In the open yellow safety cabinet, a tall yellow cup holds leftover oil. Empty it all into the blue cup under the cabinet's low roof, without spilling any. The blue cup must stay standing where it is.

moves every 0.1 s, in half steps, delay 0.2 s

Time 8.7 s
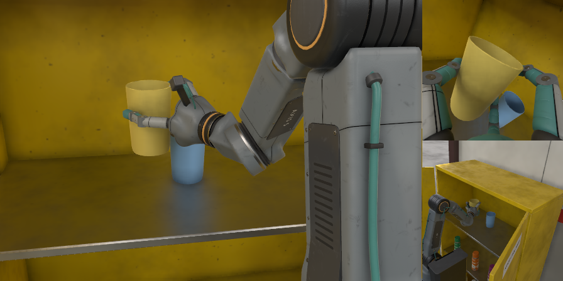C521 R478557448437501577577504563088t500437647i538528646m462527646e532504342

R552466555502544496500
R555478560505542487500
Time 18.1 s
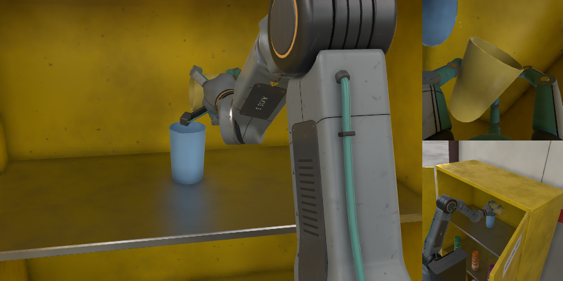C521 R504555481481500598511401502085t500437646i535528646m465526646e530509357

R486470483492496537500
R484472480492494537500
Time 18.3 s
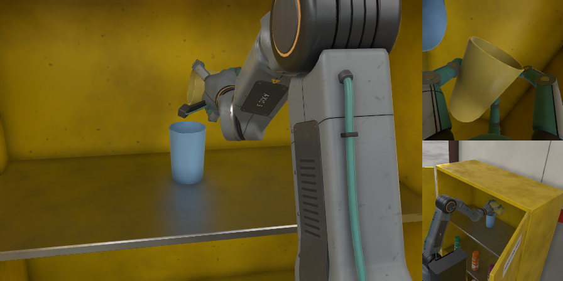C521 R504553480481499598522403504085t500437646i535528646m465526646e530508355

R481476476494492535500
R479480476494490535500
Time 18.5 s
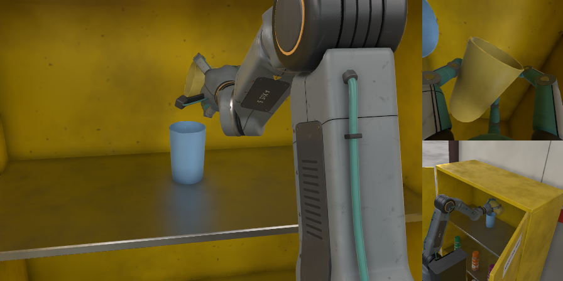C521 R502550479480500598533406506085t500437646i535528646m465526646e530507353

R477484474492488535500
R477490472492488533500
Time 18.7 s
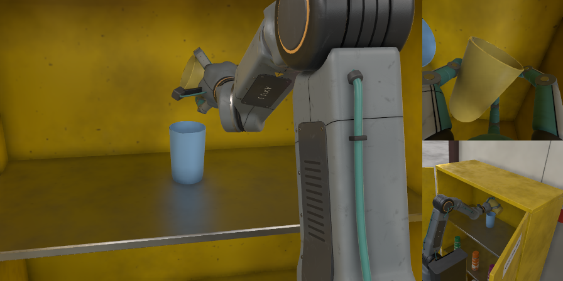C521 R501548477478499597543410509085t500437646i535528646m465526646e531507351

R477494472490486533500
R477498470490484533500
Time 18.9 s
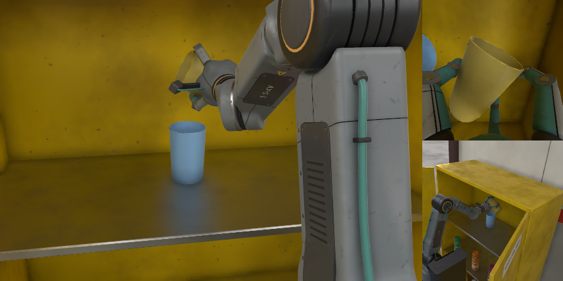C521 R499547475474499597552416513085t500437646i535528646m466526646e531506349

R477502470490484533500
R477506470489482531500
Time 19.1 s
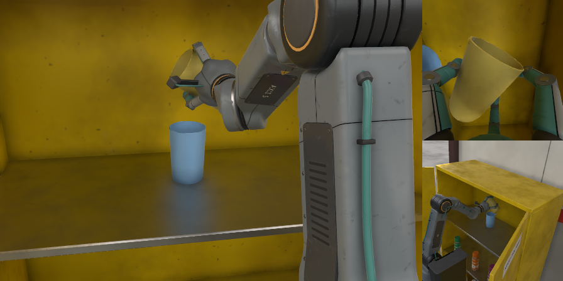C521 R497547472470499596559422518085t500437646i535528646m466526646e532506347

R477506470489482529500
R477510470487480530500
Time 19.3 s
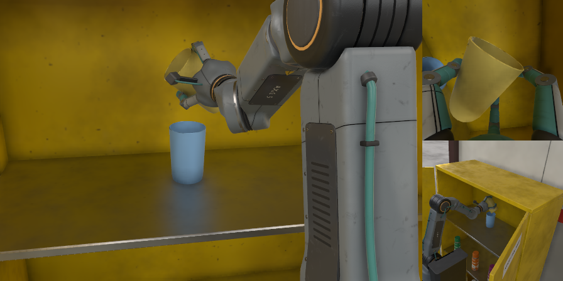C521 R495547470466499594566429523085t500437646i535528646m466526646e532505346

R476514468487480530500
R477516470485480530500
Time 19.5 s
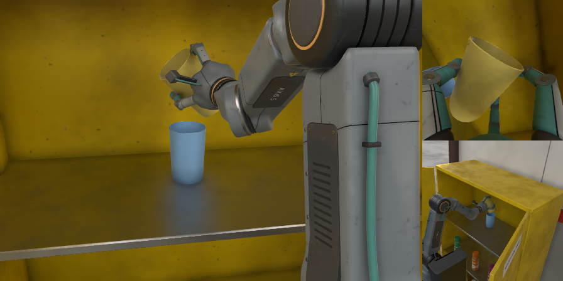C521 R493548467461499592571435529085t500437646i535528646m466526646e532505345

R477518470485480528500
R477520470485480528500
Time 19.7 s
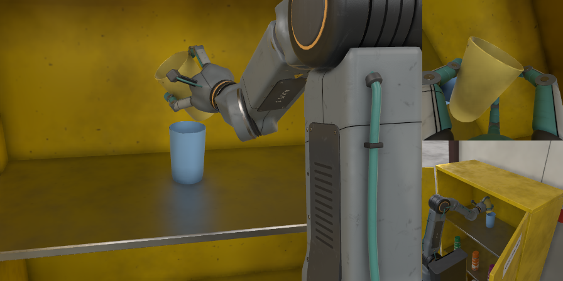C521 R491549465456499590574443536085t500437646i535528646m466526646e533505345

R475524471485480528500
R475526471483478528500
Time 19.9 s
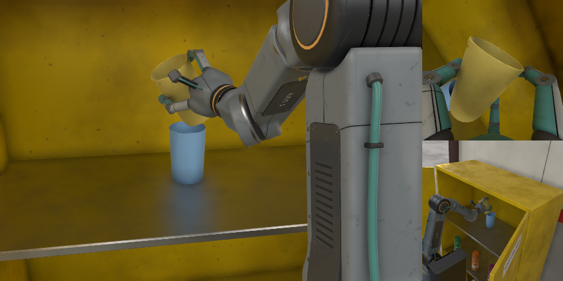C521 R489551462451499587576452543085t500437646i535528646m466526646e533505345

R477526470483478526500
R477526470481478524500
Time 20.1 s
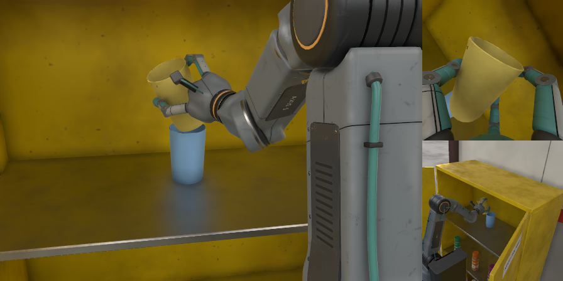C521 R486553459446499584577460549085t500437646i535528646m466526646e533505347

R477528470481478524500
R475530471480478522500
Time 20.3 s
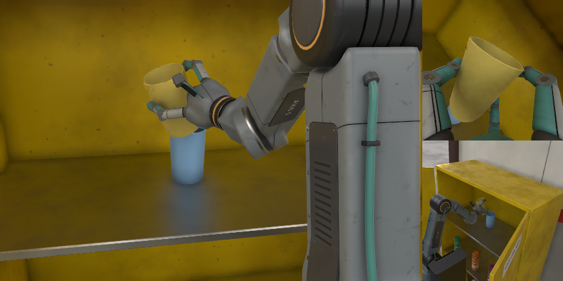C521 R484555457440498580577469557085t500437646i535528646m466526646e533506348

R472536469480476522500
R470538469480476520500
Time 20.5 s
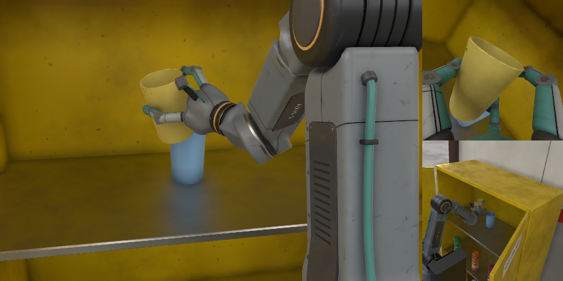C521 R482558454435499576575478563085t500437646i535528646m466526646e533506349

R468546465482472518500
R466552464483470514500
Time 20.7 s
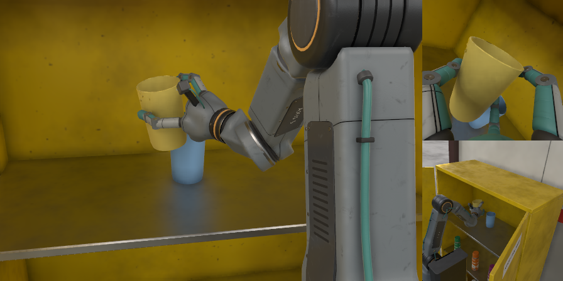C521 R479562451429499570570489571085t500437646i535528646m466526646e533507352

R459562460487466509500
R455570459492466505500
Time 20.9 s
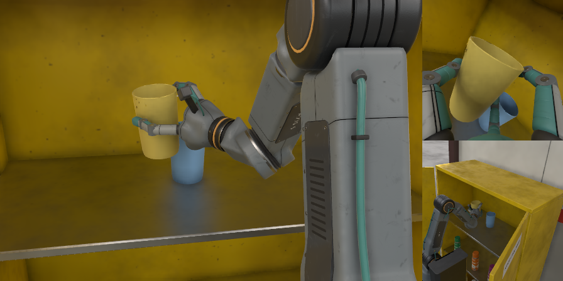C521 R477565448425499566566495575085t500437646i535528646m466526646e532508356

R451580459496468502500
R452582463498474502500
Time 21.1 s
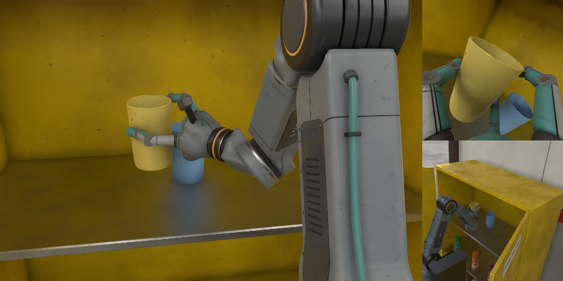C521 R472572444417499556556500583085t500437646i535529646m466526646e532510361

R458578470500484500500
R468570479
